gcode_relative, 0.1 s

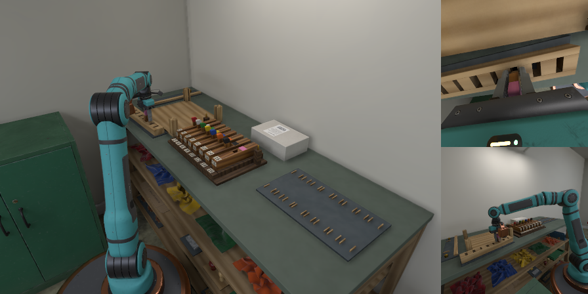R 418 629 920, 1 0 -100, 12 -99 0, 22. Base. Camera -12 -847 1610, 45 73 -51, 85 -53 -1

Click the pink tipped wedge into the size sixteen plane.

G91 G1 X-12.2 Y-0.9 Z-0.8
